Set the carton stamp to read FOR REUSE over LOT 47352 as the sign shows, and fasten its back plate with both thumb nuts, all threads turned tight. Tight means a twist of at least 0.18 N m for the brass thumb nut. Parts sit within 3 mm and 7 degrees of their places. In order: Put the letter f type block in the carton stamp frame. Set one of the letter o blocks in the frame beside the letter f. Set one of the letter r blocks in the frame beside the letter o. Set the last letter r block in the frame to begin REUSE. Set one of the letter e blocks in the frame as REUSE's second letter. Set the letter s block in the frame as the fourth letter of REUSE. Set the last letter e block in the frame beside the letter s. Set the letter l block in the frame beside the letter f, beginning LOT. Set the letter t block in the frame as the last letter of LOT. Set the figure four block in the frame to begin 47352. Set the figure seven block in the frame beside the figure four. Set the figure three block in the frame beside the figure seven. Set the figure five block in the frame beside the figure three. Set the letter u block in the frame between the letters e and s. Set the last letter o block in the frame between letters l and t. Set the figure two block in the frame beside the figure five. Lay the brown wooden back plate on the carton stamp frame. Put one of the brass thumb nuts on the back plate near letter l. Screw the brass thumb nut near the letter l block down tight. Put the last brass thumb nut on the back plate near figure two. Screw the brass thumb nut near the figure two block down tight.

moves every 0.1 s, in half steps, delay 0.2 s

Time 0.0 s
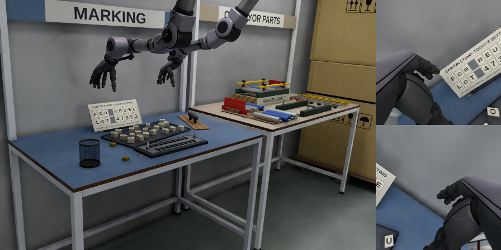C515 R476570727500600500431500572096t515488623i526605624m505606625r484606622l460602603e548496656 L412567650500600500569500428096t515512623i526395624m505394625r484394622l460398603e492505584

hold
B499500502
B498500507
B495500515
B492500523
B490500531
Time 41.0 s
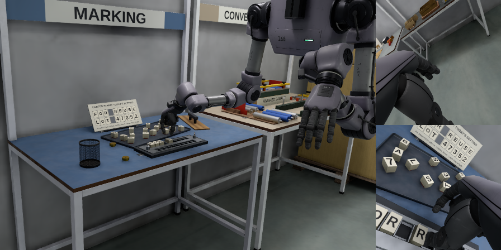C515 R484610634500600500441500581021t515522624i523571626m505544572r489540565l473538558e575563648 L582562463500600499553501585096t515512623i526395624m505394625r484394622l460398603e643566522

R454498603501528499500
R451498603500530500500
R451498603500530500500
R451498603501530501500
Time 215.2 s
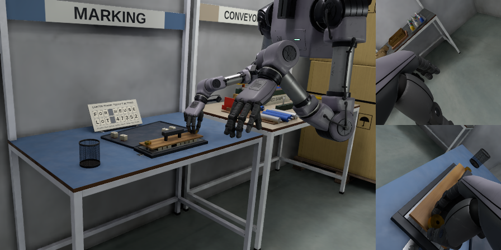C515 R517613647501600500436500423020t515529624i522563625m505564625r488542557l472539552e601540694 L543562477499600500577501564096t515512623i526395624m505394625r484394622l460398603e620566514

R501500499501606501500
R501500499501614501500
R501500499503614500500
R501500499503614500500
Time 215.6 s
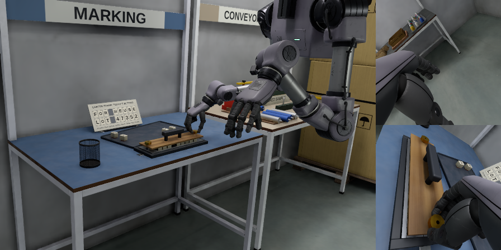C515 R517613647500600499401500487020t515529624i522563625m505565625r488543556l472540551e617550674 L543562477499600500577501564096t515512623i526395624m505394625r484394622l460398603e620566514

R501500499503616500500
R501500499501616499500
R501500499501614499500
R500500500503616497500
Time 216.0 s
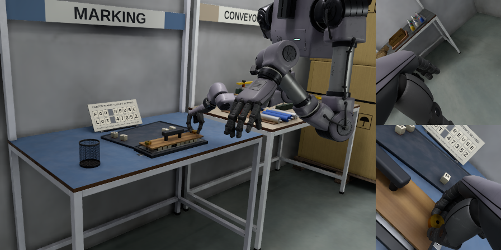C515 R516613647499600499424500565020t515529624i522564625m505565625r488543556l472541550e618561643 L543562477499600499577501564096t515512623i526395624m505394625r484394622l460398603e620566514

R501500499503616497500t502514496i499492498m500492497
R501498499501602499500t500505499i500497499m500497499
R501498499500578497500t500499500i500501500m500501500
R501498499500516497500
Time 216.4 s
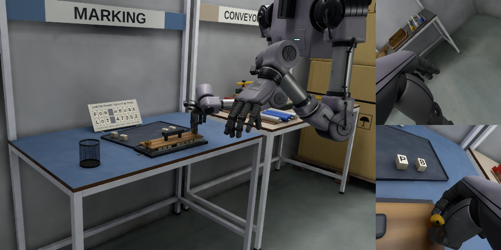C515 R516613647499600500497500600020t515529624i522564625m505565625r488543556l472541550e602565629 L543562477499600500577501564096t515512623i526395624m505394625r484394622l460398603e620566514

R501500499500454497500t500499500
R506502497501412499500i500501500m500500499
R504500499500392500500t500497500i500503500m500503500
R503500500500386500500t500495500i501506500m500506500r500499503l500499502
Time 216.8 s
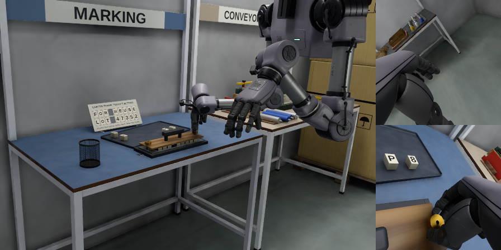C515 R516613647500600500494500600024t515527624i522566626m505567625r488543556l472541550e597566628 L543562477499600500577501564096t515512623i526395624m505394625r484394622l460398603e620566514

R501500501500384500500t500496500r500498506l501498505
R501498501501382501500m500502500r500497507l501498506
R501498501500382503500i500500499m500499500r500499506l500498505
R501498501499384501500i500499500m500499500r500500504l500499504
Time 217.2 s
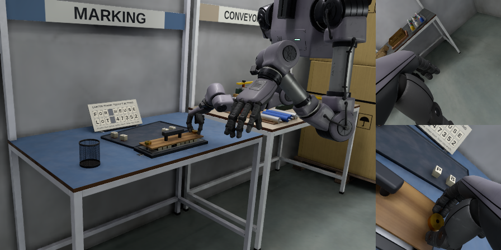C515 R517613647501600500423501564034t515523624i523572626m505572625r489541560l473539554e615562638 L543562477500600500577501564096t515512623i526395624m505394625r484394622l460398603e620566514

R501498501497384500500
R499498501499386501500
R499498501499390501500r500500501l500500501
R500498500497396500500
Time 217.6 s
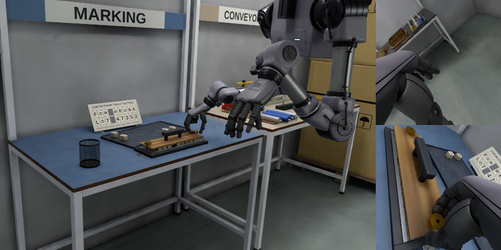C515 R517613647501600501401501485034t515522624i523571626m505571625r489540565l473537559e620554665 L543562477500600500577501564096t515512623i526395624m505394625r484394622l460398603e620566514

R500498503499402499500
R500500503499406499500
R499498501499406499500
R499498501499400499500
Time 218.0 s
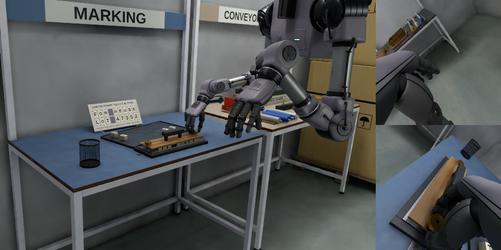C515 R517613647500600501438501422034t515522624i523571626m505571625r489540566l473537560e606542690 L543562477499600500577501564096t515512623i526395624m505394625r484394622l460398603e620566514

R496498501499392499500t500502500i500498500m500498500
R497498500499386499500t500504499i500497499
R497498500499388499500t500508499i500495499m500496499r500500498l500500498
R499498499500396497500t500502500i500497500m500498500r500499500l500501500
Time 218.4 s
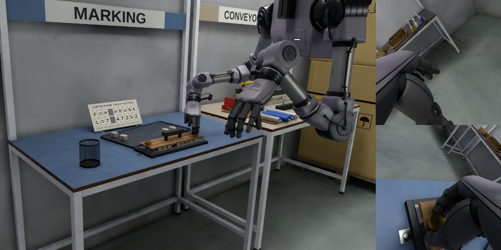C515 R517613648499600501507501400032t515523624i523570626m505570625r489540566l473537560e589542692 L543562477499600500577501564096t515512623i526395624m505394625r484394622l460398603e620566514

R499498499500416497500t500502500i500497500m500495500r500500501l500500501
R499498499500450497500t500497500i500502500r500500501l500500501
Rm500495500
R500500503501496499500t500503500i500498500m500499500
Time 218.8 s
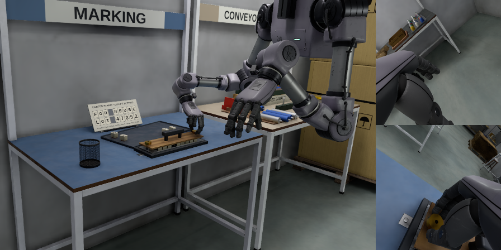C515 R517613647499600499568500427025t515527624i522567625m505566625r489540566l473538560e576553676 L543562477499600499577501564096t515512623i526395624m505394625r484394622l460398603e620566514

Rt500510498i499494499m500497498r500500498l500500498
Rt501515496i499491498m500494497r500500497l500500497
Rt501513497i500494499r500500497
Rr500500497l500500498
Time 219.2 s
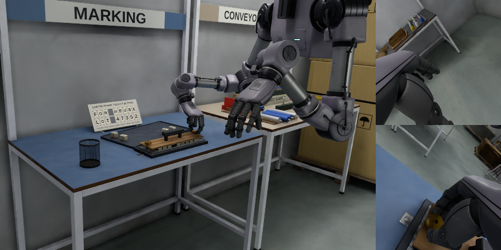C515 R516613647500600500570500429023t515528624i522566625m505565625r489540565l473538558e575554673 L543562477499600500577501564096t515512623i526395624m505394625r484394622l460398603e620566514

R500498500500518500500r500500497l500500498
R501500501500548500500t501511497r500500497l500500498
R501500501500578500500r500500497l500500498
R503500500501602501500t501512497i500494498m500493497r500501497l500501498
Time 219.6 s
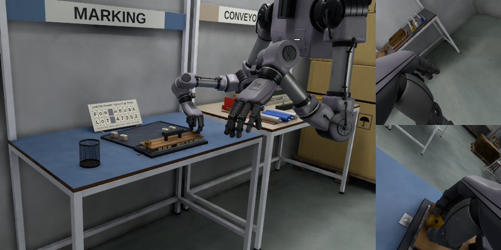C515 R516613647500600500564500423022t515529624i522566625m505565625r489540561l473538556e575554674 L543562477499600500577501564096t515512623i526395624m505394625r484394622l460398603e620566514

R503500500500610500500t501514496i499493498m500492497l500501498
R503500500499612501500t501516495i499492497r500501498l500501498
R501500499499606501500t502517495m500491497r500501498l500501498
R501500499499600501500
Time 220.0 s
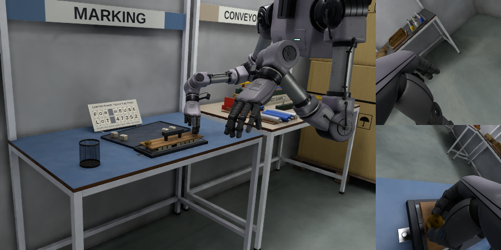C515 R517613647501600501496501400021t515529624i522565625m505565625r488541558l473539553e587544690 L543562477499600500577501564096t515512623i526395624m505394625r484394622l460398603e620566514

R501500499500596503500r500501499l500501499
R503500497500592503500
R503500497500598503500
R500500497501604501500
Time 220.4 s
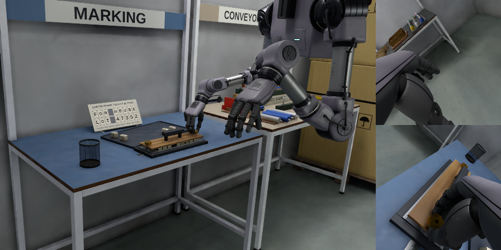C515 R517613647501600500430501428021t515529624i522565625m505565625r488542556l472540551e603540692 L543562477499600500577501564096t515512623i526395624m505394625r484394622l460398603e620566514

R500500497501608501500
R500500497501612501500
R500500497503616500500
R500500497503618500500
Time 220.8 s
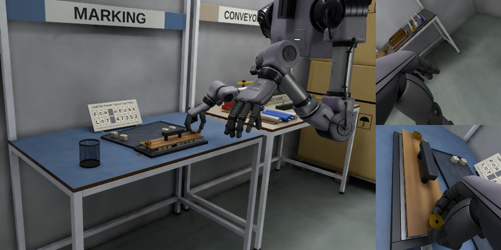C515 R517613647500600499400500496021t515529624i522565625m505565625r488542556l472540551e619552670 L543562477499600500577501564096t515512623i526395624m505394625r484394622l460398603e620566514

R499500499503616500500
R499500499501616499500
R499500499501614499500
R499500499501616499500
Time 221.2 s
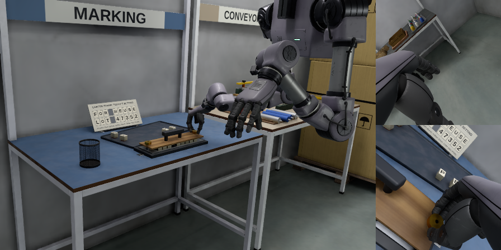C515 R517613647500600499431501573021t515529624i522565625m505565625r488542556l472540551e617562640 L543562477499600499577501564096t515512623i526395624m505394625r484394622l460398603e620566514

R499498499501610499500t501508498i500496499m500495498
R499498499501594499500t499500500i500500501m500499500
Rt500499500i500501500m500501500
R499500499501484499500
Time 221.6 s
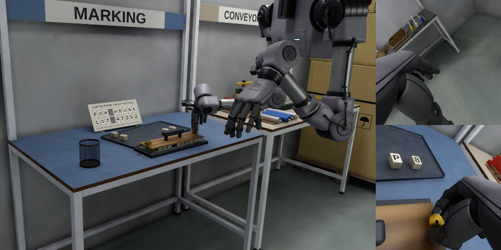C515 R516613647499600499504501600022t515529624i522566625m505565625r488542556l472540551e599566629 L543562477499600500577501564096t515512623i526395624m505394625r484394622l460398603e620566514

R501502499501430499500t501499500i500501500m500500499
R504500499501400499500t500499500i500502500m500501500
R504500499500388500500t500497500i500503500m500503500
R503500500500384500500m500503500
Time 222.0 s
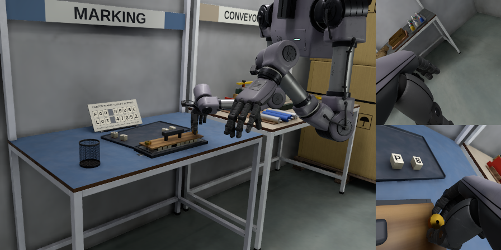C515 R516613647500600500485500599025t515527624i522567625m505567625r488542556l472540551e599566628 L543562477499600500577501564096t515512623i526395624m505394625r484394622l460398603e620566514

R501498501500382500500i500502500
R501498501499384501500t500499500i500501500m500502500r500499502l500499502
R501498501499384501500t500499500m500501500r500499505l500499504
R501498501499386501500r500499506l500499504
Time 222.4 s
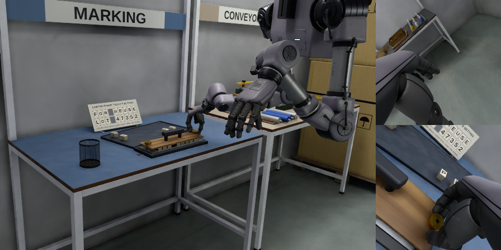C515 R517613647501600500416501554031t515524624i523570625m505570625r488542556l472540551e617562640 L543562476500600500577501564096t515512623i526395624m505394625r484394622l460398603e620566514

R501498501499386501500t500499500r500499506l500499505
R500500503497386500500r500499505l500499504
R500500503499394499500i500501500l500499503
R499498501499398499500r500500502
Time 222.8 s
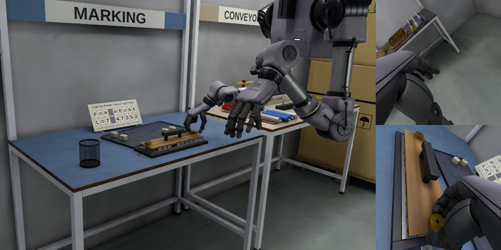C515 R517613647500600501403500475032t515524624i523570625m505571625r489541563l473538557e619552669 L543562477500600500577501564096t515512623i526395624m505394625r484394622l460398603e620566514

R500498500497406500500r500500501l500500501
R499498501497408500500
R499500501499404499500
R499500501500396497500
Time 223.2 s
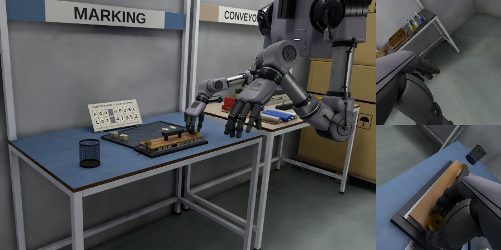C515 R517613647499600501445500417033t515523624i523571625m505571625r489540566l473538559e604541692 L543562477499600500577501564096t515512623i526395624m505394625r484394622l460398603e620566514

R497498500499388499500t500501500i500498500m500498500
R497498500499388499500t500504499i500499500m500498499
R499498499500390497500t500500501i500500501m500499500
R499498499500404497500t500503500i500498500m500496500
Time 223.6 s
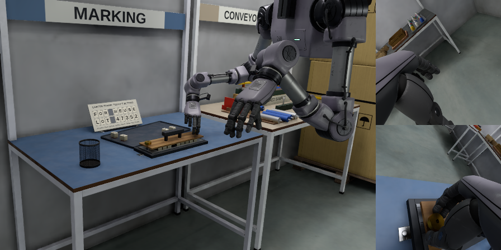C515 R517613648499600500518501402031t515524624i523570625m505570625r489540566l473538559e588543691 L543562477499600500577501564096t515512623i526395624m505394625r484394622l460398603e620566514

R500498500500432497500i500496500
R500498500502468496500t500504500i500495500m500495500
Rt500499500i500496500m500495500
Ri500495500m500501500
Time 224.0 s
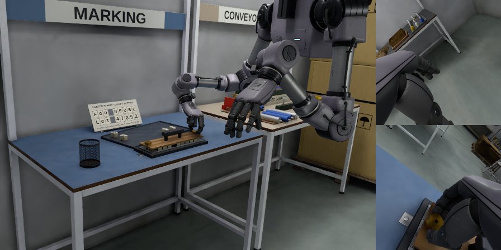C515 R516613647499600499569500428026t515526624i522567625m505566625r489540566l473538559e576554675 L543562476499600499577501564096t515512623i526395624m505394625r484394622l460398603e620566514

Rt500504499i500498499m500499499
R500500503500518500500t501512498i500495499m500495498r500500498l500500498
R500500503500550500500t501515497i500494498m500493498r500500497
R501500501501578501500i499493498r500500497l500500497
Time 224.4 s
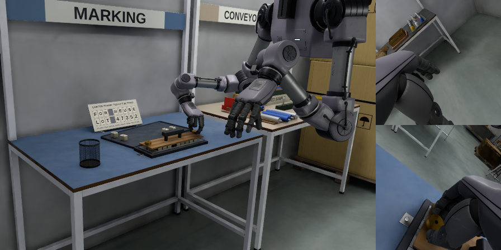C515 R517613647500600500570500428024t515526624i522565625m505565625r489540566l473538559e575555672 L543562477499600500577501564096t515512623i526395624m505394625r484394622l460398603e620566514

R503500500501600501500t501514496i499492497m500492497r500500497
R503500500499612501500t501516495i499491497m500491496r500500497l500500498
R501500501499612501500t502518494i499490497m500490496r500500497l500500498
R503500500499608501500r500501497l500500498
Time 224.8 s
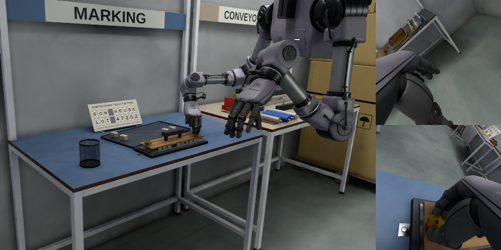C515 R517613647500600501516501401021t515528624i522565625m505564625r489540562l473538556e584547686 L543562477499600500577501564096t515512623i526395624m505394625r484394622l460398603e620566514

R503500497499598501500r500501497l500501498
R503500497499596501500l500501498
R503500497500592503500
R503500497500596503500r500501498l500501498
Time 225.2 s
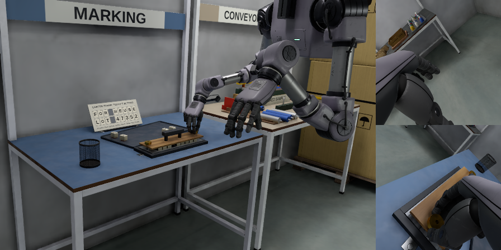C515 R517613647501600500443501418021t515529624i522564625m505564625r488541558l473538553e599539694 L543562477499600500577501564096t515512623i526395624m505394625r484394622l460398603e620566514

R502500496501604501500
R500500497501610501500
R500500497501614501500
R501500499503616500500
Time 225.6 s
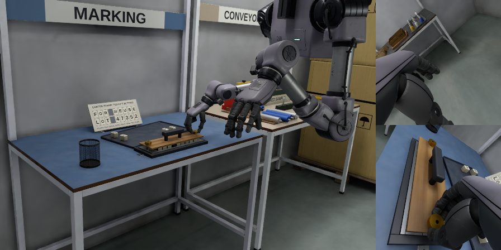C515 R517613647501600499403501476021t514529624i522564625m505564625r488542556l472540551e616549677 L543562477499600500577501564096t515512623i526395624m505394625r484394622l460398603e620566514

R500500497503616500500
R499500499503616500500
R499500499501616499500
R499500499501614499500
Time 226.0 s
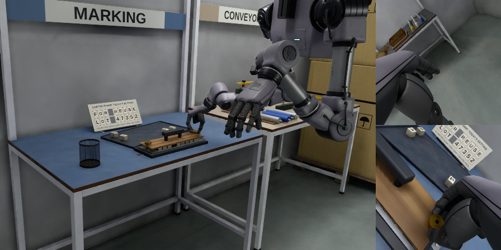C515 R517613647500600499417500556021t515529624i522564625m505564625r488542556l472540551e619560647 L543562477499600499577501564096t515512623i526395624m505394625r484394622l460398603e620566514

R499500499501616499500
R499498499501610499500t502509498i500495499m500495498
R499498499501596499500t500500501i500500501m500499500
Rt500499500i500501500m500501500
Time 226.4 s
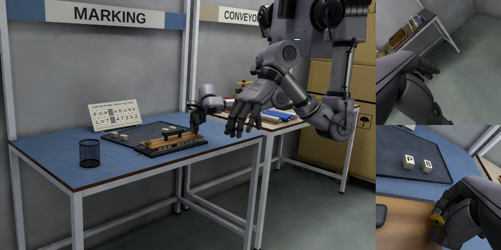C515 R516613647499600499487501599021t515529624i522564625m505564625r488542556l472540551e604565630 L543562477499600499577501564096t515512623i526395624m505394625r484394622l460398603e620566514

R500500497501484499500
R503502497500430497500t500499499i500501499m500500499
R506502497499400499500i500501500m500501500
R503500500500388500500t500496500i500504500m500504500
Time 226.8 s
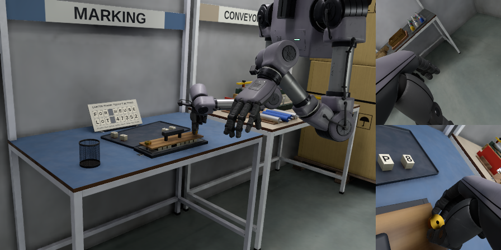C515 R516613647500600500503500600024t515527624i522566625m505566625r488542556l472540551e595566628 L543562477499600500577501564096t515512623i526395624m505394625r484394622l460398603e620566514

R501498501501384501500t500497500
R503498500500384500500
R503498500499382501500m500501500r500499504l500499503
R501498501499384501500r500498506l500499504
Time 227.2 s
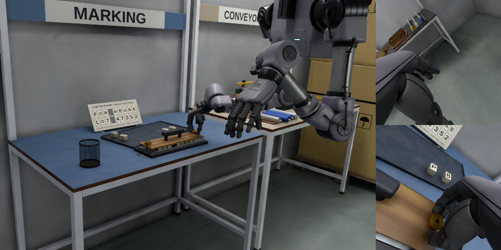C515 R517613647501600500430500571031t515524624i523570625m505570625r488542556l472540551e613563635 L543562476500600500577501564096t515512623i526395624m505394625r484394622l460398603e620566514

R501500501499384501500t500499501r500498508l500499505
R499500501499386501500l500499505
R500498503499388501500r500500504
R500498503497394500500
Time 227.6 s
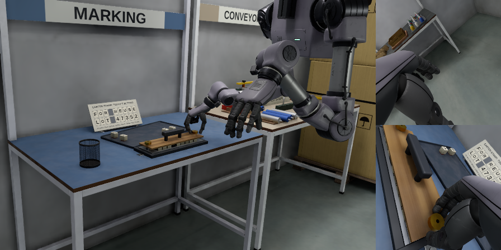C515 R517614647501600501400501494033t515523624i523570625m505570625r489540563l473538556e620555661 L543562477500600500577501564096t515512623i526395624m505394625r484394622l460398603e620566514

R501498501499400499500l500500501
R499498501499404499500r500500501
R499500501499408499500
R499500501499402499500
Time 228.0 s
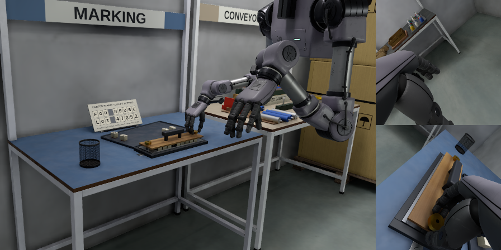C515 R517613647500600501431501428033t515523625i523570625m505570625r489540566l473538559e608543688 L543562477499600500577501564096t515512623i526395624m505394625r484394622l460398603e620566514

R499498501499394499500
R497496500499388499500t501503499m500499500
R499498499499386499500t501507499i500498500m500497500r500500499l500500499
R499498499500392497500t500504500r500499500l500500501
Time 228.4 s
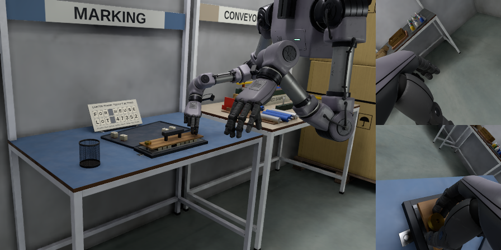C515 R517613648499600501497501400033t515523625i523570625m505570625r489540566l473538559e591541693 L543562477499600500577501564096t515512623i526395624m505394625r484394622l460398603e620566514

R499498499500404497500t500503500i500496500m500495500r500500501l500500501
R499498499500432497500t500503500i500496500m500495500r500500501
R500498500502468496500t500501500i500496500m500501500
Rt500503499i500499499m500499499r500500499
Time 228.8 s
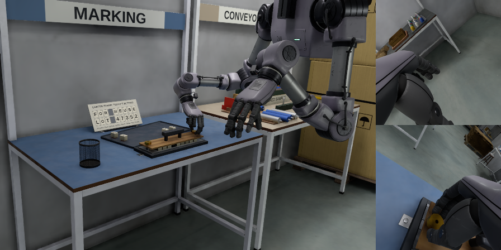C515 R516613647499600499564500423025t515527624i522567625m505566625r489540566l473538560e578552678 L543562476499600499577501564096t515512623i526395624m505394625r484394622l460398603e620566514

R500500500501498499500t501510497i500496499m500495498r500500497l500500498
R500500500t502517495i500493498m500491497
Rt501513497i500495499m500493498r500500497l500500497
R500500500500518500500t501513497i500495499r500500497
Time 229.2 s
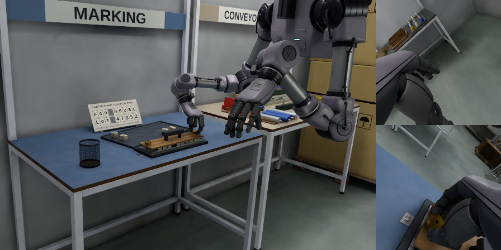C515 R517613647500600500570500429022t515529624i522566625m505566625r489540565l473538559e575555673 L543562477499600500577501564096t515512623i526395624m505394625r484394622l460398603e620566514

R500500500500550500500m500493498r500500497l500500498
R501500501500578500500t501514496r500500497l500500498
R503500500500600500500t501514496i500493498m500492497r500500497l500500498
R503500500499612501500t501516495i499492498m500491497l500500498
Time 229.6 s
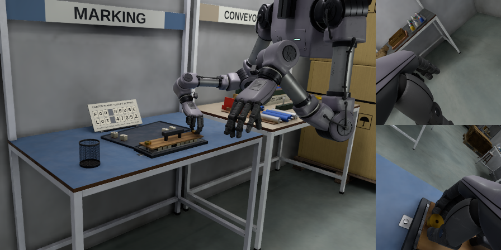C515 R517613647500600500552500415021t516529624i522566625m505565625r489540561l473538556e577552677 L543562477499600500577501564096t515512623i526395624m505394625r484394622l460398603e620566514

R503500500499614501500t501518494m500490496r500501498l500501498
R501500499500606503500r500501498l500501498
R501500499500600503500l500501498
R501500499500594503500r500501499l500501498
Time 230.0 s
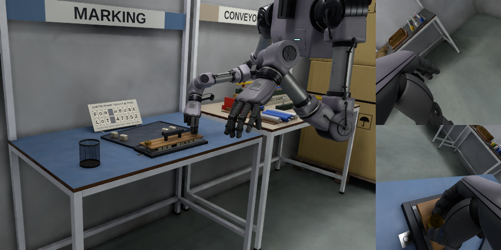C515 R517613648501600501475501403021t515530624i522565625m505566625r488541558l473538553e591541693 L543562477499600500577501564096t515512623i526395624m505394625r484394622l460398603e620566513

R500500497499592501500
R500500497501596501500
R500500497501602501500r500501499l500501499
R500500497501610501500
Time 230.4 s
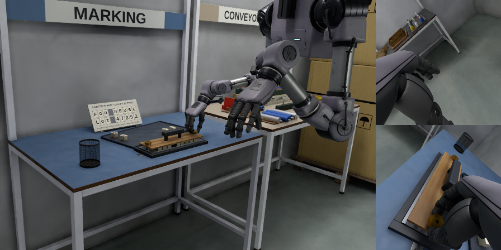C515 R517613647501600499419500441021t515530624i522565625m505566625r488542557l472540551e608543689 L543562477499600500577501564096t515512623i526395624m505394625r484394622l460398603e620566514

R500500500501614501500
R499500499503616500500
R499500499503616500500
R499500499503616500500
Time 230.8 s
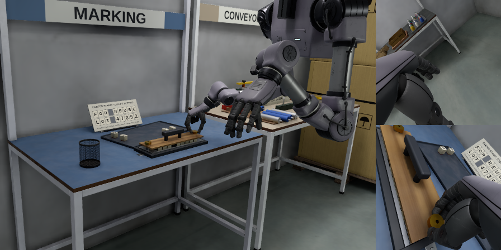C515 R517613647500600499402500517021t515530624i522565625m505566625r488543556l472540550e620555662 L543562477499600499577501564096t515512623i526395624m505394625r484394622l460398603e620566514

R500500500501618499500
R500500500501618499500
R500500500503616497500
R500500500503608497500t501509498i500496499m500495498
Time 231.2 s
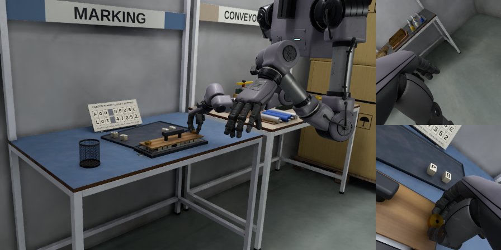C515 R516613647499600498448501585021t515530624i522565625m505566625r488543556l472540550e614563636 L543562477499600499577501564096t515512623i526395624m505394625r484394622l460398603e620566514

R500500500501596499500t499500500i500499500m500500501
Rt500499500i500501500m500501500
R501500499500484497500
R504500499500430497500t501500500i500501500m500501499
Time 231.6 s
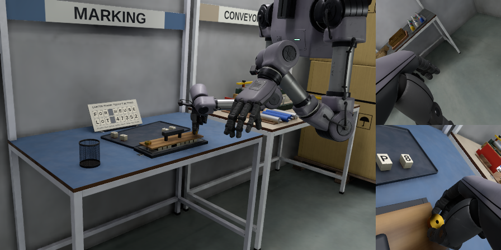C515 R516613647498600500517500599023t514528624i522566625m505567626r488543556l472540550e595566628 L543562477499600500577501564096t515512623i526395624m505394625r484394622l460398603e620566514

R504500499501400499500t500499500i500502500
R503500500501388499500t500496500i500504500m500504500
R501500501500384500500i500504499m500503500
R501498501499384501500i500502500r500500501
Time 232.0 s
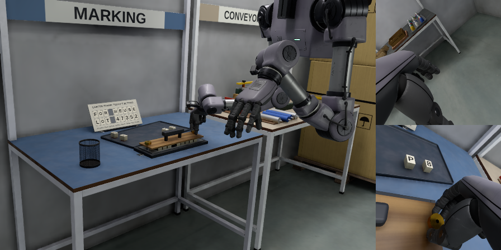C515 R516613647500600500465500594026t515527624i522568625m505568625r488543556l472540550e604565629 L543562477500600500577501564096t515512623i526395624m505394625r484394622l460398603e620566514

R501498501500384503500r500498505l500499504
R501498501500382503500t500499500r500499505l500499505
R501498501500384500500r500499505l500499504
R501498501500386500500r500499505l500499504
